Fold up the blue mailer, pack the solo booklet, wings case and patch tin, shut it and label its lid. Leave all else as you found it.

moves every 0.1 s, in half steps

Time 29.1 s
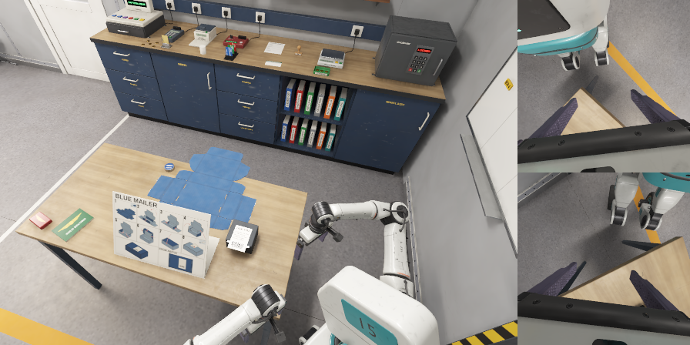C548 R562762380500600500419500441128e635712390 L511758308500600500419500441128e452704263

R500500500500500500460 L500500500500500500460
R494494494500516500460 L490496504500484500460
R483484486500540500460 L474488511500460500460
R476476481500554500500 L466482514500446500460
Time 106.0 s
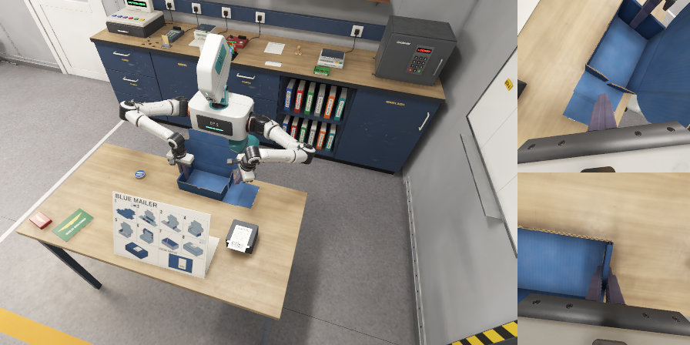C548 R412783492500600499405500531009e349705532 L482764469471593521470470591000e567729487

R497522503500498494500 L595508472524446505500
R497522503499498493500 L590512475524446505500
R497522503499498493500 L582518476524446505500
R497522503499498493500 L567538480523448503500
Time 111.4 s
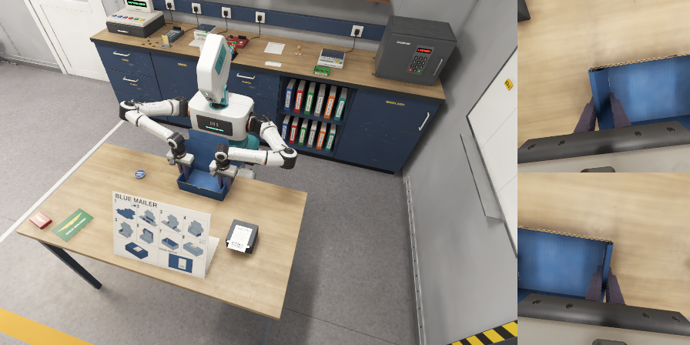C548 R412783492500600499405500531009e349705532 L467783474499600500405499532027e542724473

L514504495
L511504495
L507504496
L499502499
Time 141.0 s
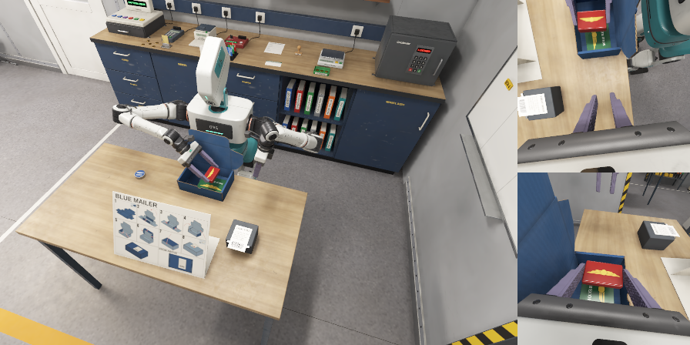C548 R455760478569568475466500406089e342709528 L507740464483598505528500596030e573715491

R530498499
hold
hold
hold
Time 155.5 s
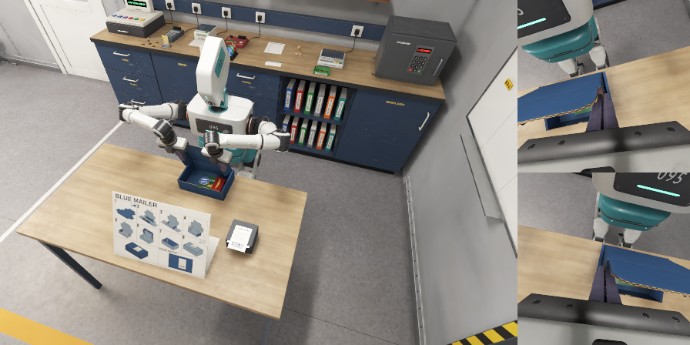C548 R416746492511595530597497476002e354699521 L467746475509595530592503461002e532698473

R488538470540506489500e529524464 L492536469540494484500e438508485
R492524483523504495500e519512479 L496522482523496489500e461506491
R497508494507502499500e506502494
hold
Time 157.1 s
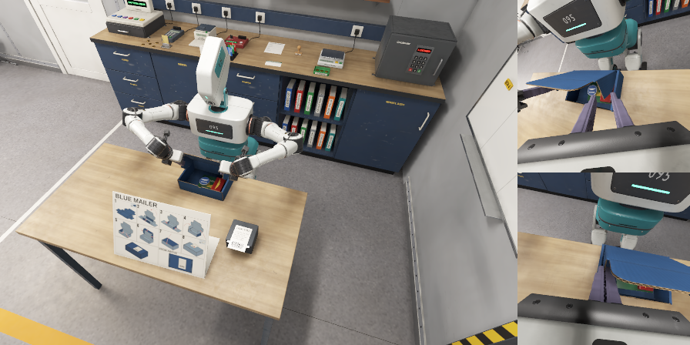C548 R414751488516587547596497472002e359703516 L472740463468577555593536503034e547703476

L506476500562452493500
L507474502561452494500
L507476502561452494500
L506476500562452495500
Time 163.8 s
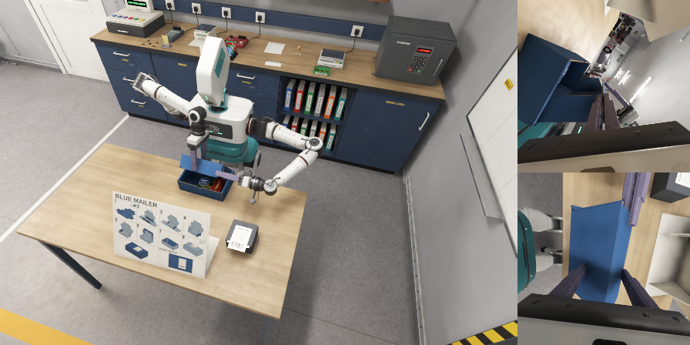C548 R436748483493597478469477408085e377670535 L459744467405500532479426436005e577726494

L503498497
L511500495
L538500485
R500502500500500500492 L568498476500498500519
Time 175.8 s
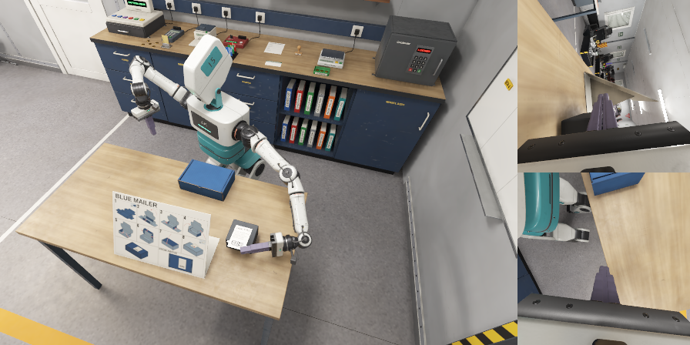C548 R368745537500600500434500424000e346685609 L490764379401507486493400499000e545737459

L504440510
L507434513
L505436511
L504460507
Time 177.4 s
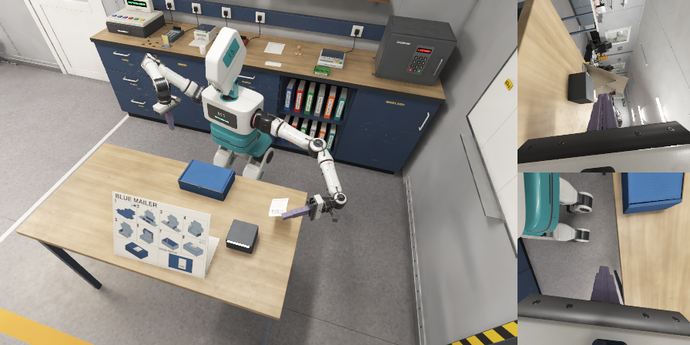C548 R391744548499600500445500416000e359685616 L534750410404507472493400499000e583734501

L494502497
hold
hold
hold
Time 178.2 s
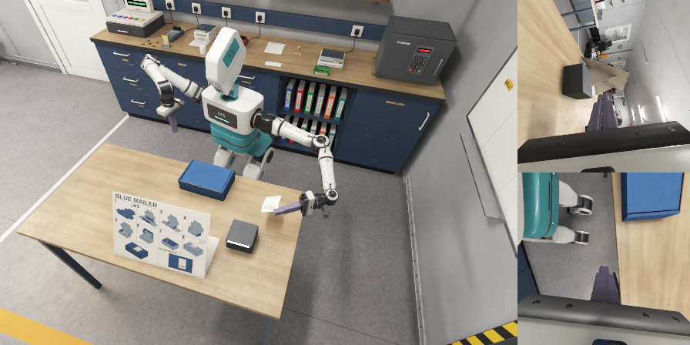C548 R397745542499600500448500415000e361683610 L523750418404507474493400499000e588734508

R559510443500492500500e532474433 L391500569500508500500
R560510442499492499500e538476433 L386502572500508500500
R562510443499492499500 L386502572500506500500
R562508443499492499500 L386502574500506500500
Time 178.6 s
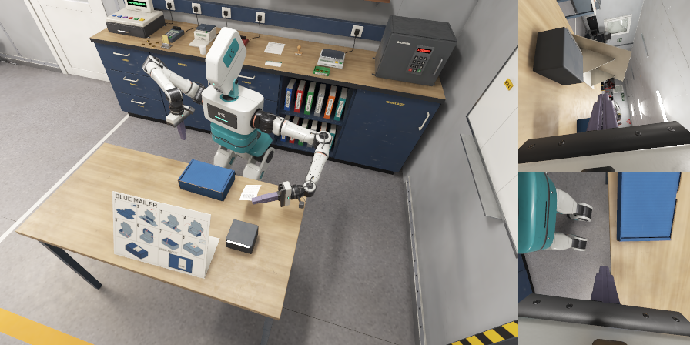C548 R410748530500600501453500412000e369678595 L499751433403507478493400499000e592734516

R560508442499492499500 L386502574500508500500
R560510442499492499500 L386502572500508500500
R560510442499492499500e549496439 L384502573500508500500
R562510443497492500500 L386500572500506500500
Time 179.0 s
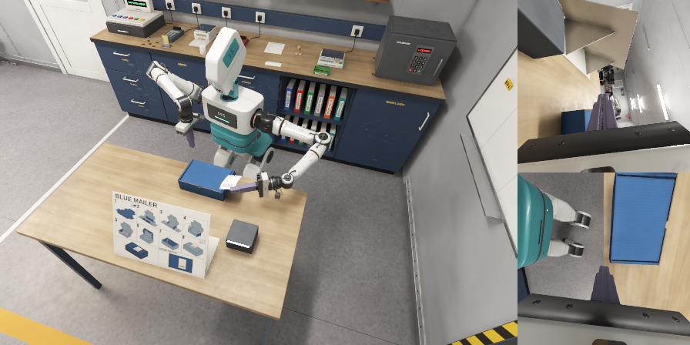C548 R424750517500600501459501409000e379678580 L474751449402507484493400499000e592734514

R562508443497492500500 L386500572500506500500
R559510443499492499500 L387502573500508500500
R559510443500492500500 L388502572500508500500
R562510443500492500500 L425514561
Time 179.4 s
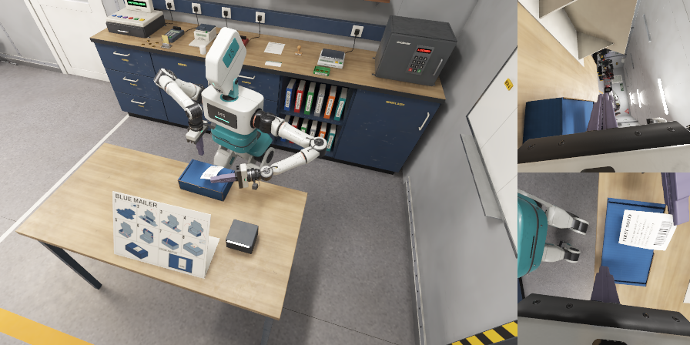C548 R435751506500600501464501407000e391680566 L452751462401507488493400500000e585734503

R562510443499494499500 L477530548
R555514450497494500500 L505536528
R544520463497496500500e546516470 L505536511
R534528472e533514479 L499536501
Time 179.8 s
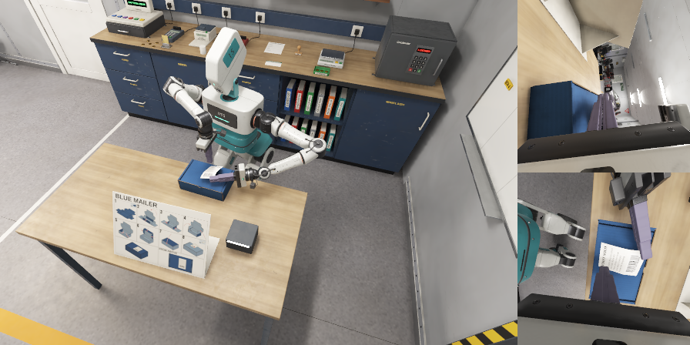C548 R447755496500600501468501405000e403685556 L450758469401507488493400500000e584735503

R526532481 L497536497
R517524489 L499526496
L500510497
L500502500501500499500
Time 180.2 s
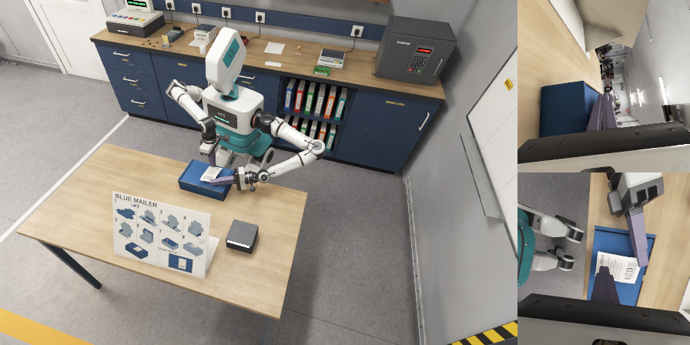C548 R451759493500600500468500405000e407688553 L449763468401507489493400500000e583735501

hold
hold
hold
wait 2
L499500499
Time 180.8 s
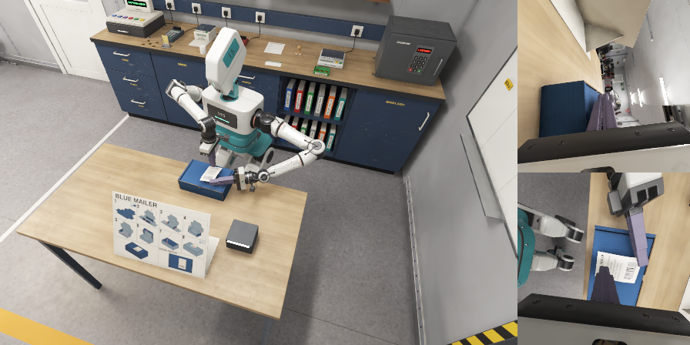C548 R451759493500600500468500405000e406687553 L449764468401507489493400499000e583735501

hold
hold
R500528500
R500552500
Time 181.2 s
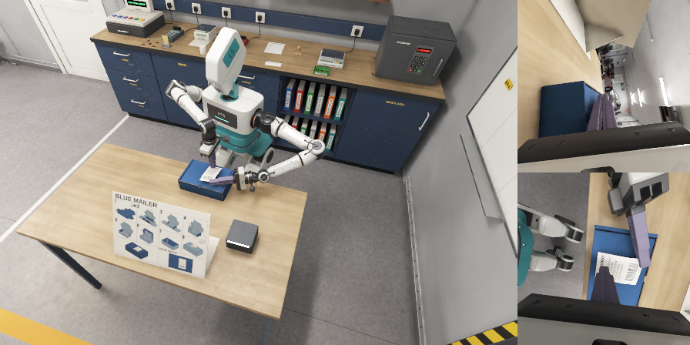C548 R451761493500600500468500405000e406688553 L449764468401507489493400499000e583735501

R500554500 L500496500
R500538500 L500492500500500500520
R500520500
hold
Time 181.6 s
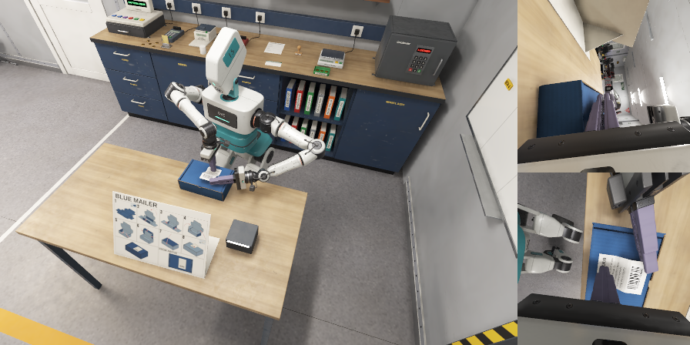C548 R451768493500600499467499405000e405690552 L449762469401507489493400499015e583735501

hold
L501500499500500500504
L501494499
L501490496
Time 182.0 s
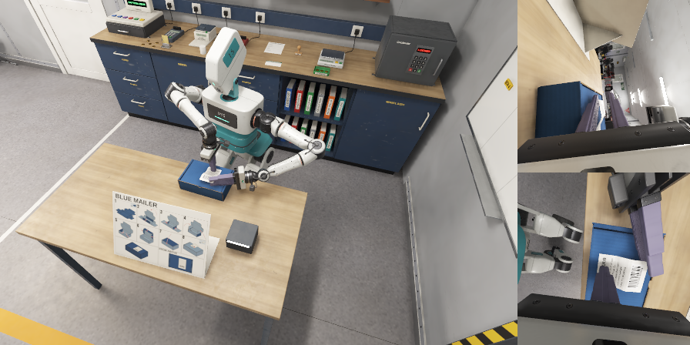C548 R451768493500600500467500405000e405691552 L449762468401507489493400499024e583735501

L507490482
L519492465500500500526
L548482443
L569480428
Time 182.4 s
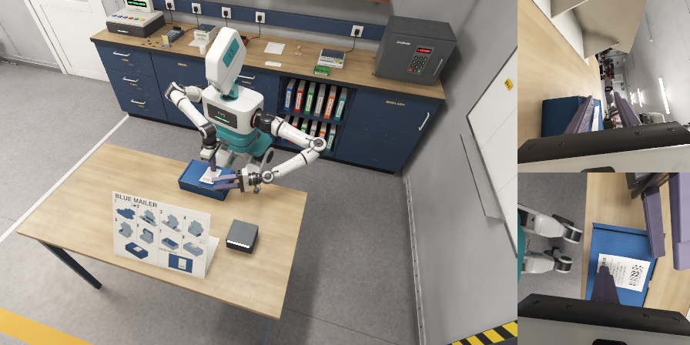C548 R451768493500600499467499405000e405691552 L456758459401508489492400499050e585734503

Re489518491 L553486451
Re475538483
R501514501501498499500e471550478
Re473552478
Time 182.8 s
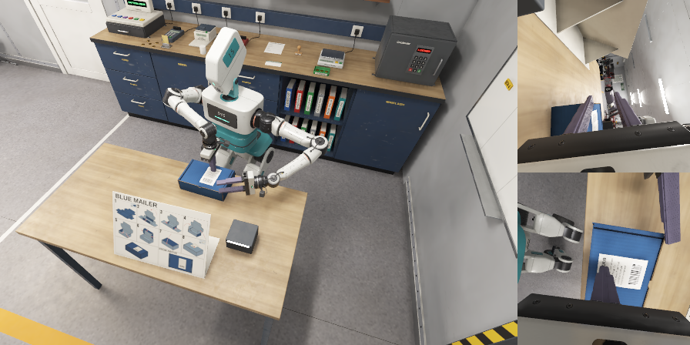C548 R451768493500600500468500405000e401696549 L461757456401508489492400499050e587734506

R501512501500500500532e478554480 L503500497
R501494499e489534488 L533482482
R499472496501500499500 L573458463e525502537
R492462474e506498503 L598446455e525504543
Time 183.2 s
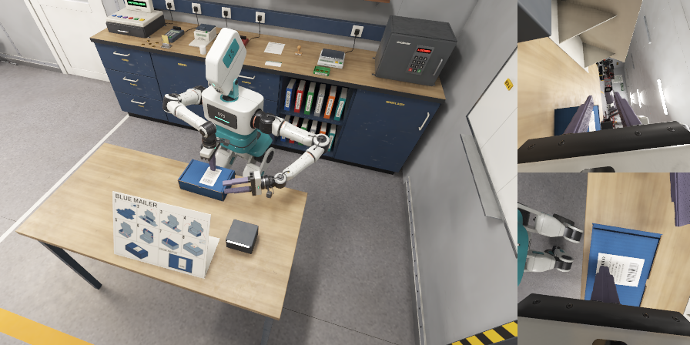C548 R451766493500600500468500405000e399703547 L468752452401507489493400499050e589734510

R483468447e533500488 L598446455
R480494439 L564464469
R483518447 L524490488
R486528466 L501498499
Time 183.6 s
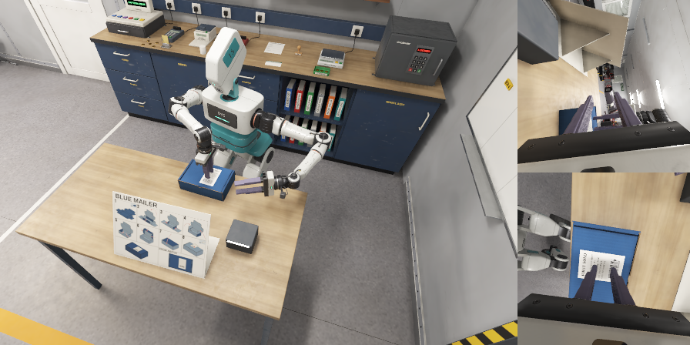C548 R447764480500600501468501405032e406705544 L482745445401508489492400499050e592734514

R493532481
R499532493
R500528497 L500500500
R500518500
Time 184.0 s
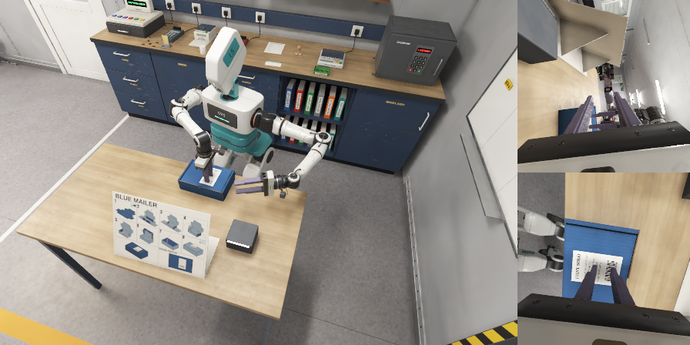C548 R446769479500600500468500405032e407708542 L482744445401507489493400499050e592734514

R499520499
hold
hold
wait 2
L497502497
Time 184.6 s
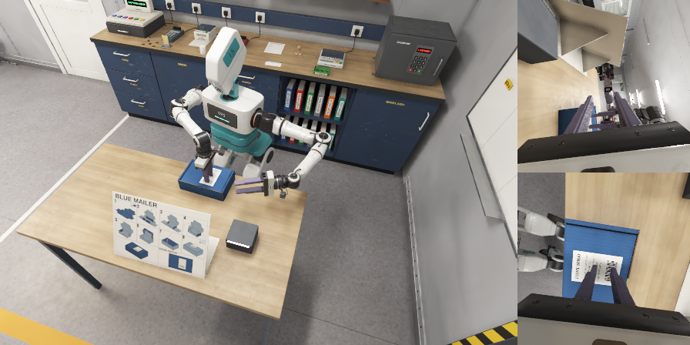C548 R446769479501600501468501405032e407708542 L482744445401507489493400499050e592734514

L497502494
L499502496
hold
hold
R487476507499500501528
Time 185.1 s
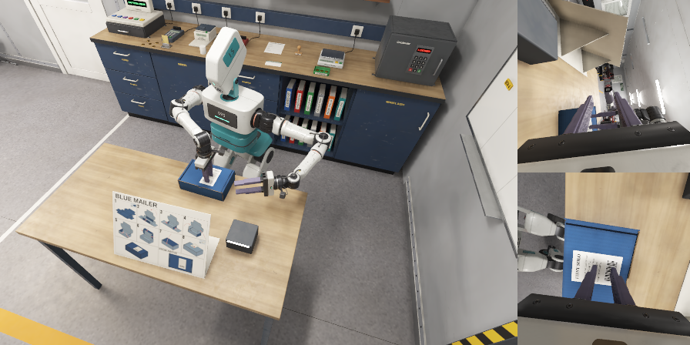C548 R446769479501600501468501405032e407708542 L482745445401507489493400499050e592734514

R469436516
R437422533
R410438548
R396452556
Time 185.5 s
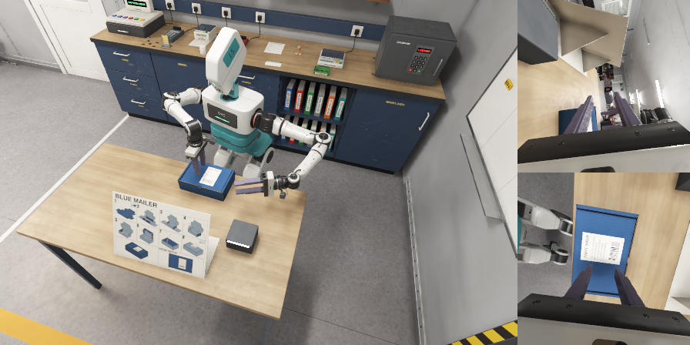C548 R434756486500600499468499405060e395701549 L482745445401507489493400499050e592734514

R394454560
R394454560
R394452558
R393454559e439480570
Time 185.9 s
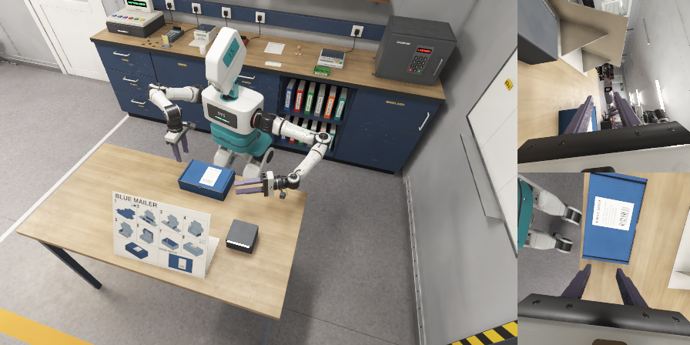C548 R411745498500600499468499405060e376697563 L482745445401507489493400499050e592734514

R401458556e452476568
R440472536
R480490511
hold
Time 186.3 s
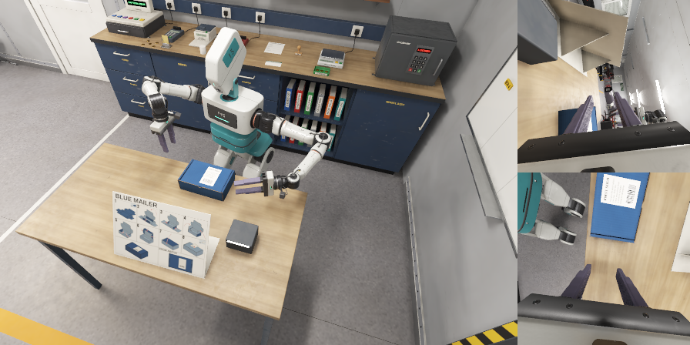C548 R397739506500600499468499405060e369694572 L482744445401507489493400499050e592734514

hold
hold
hold
R500500500
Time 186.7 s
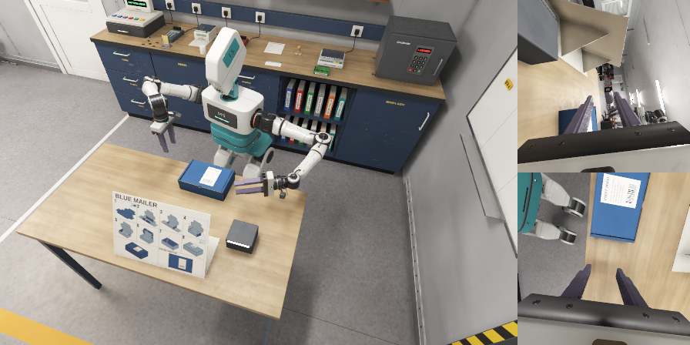C548 R397740506500600500468500405060e369694572 L482745445401507489493400499050e592734514

hold
hold
hold
hold
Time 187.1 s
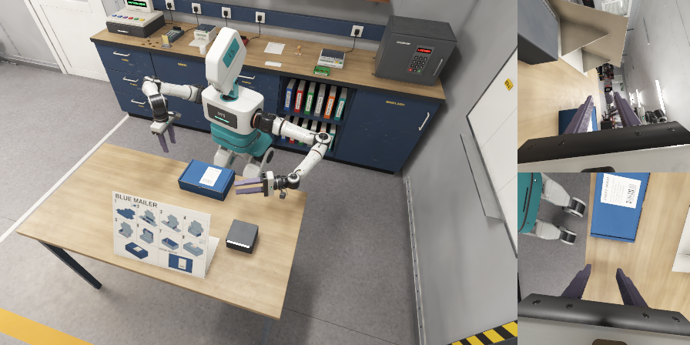C548 R397740506500600500468500405060e369694572 L482745445401507489493400499050e592734514

done
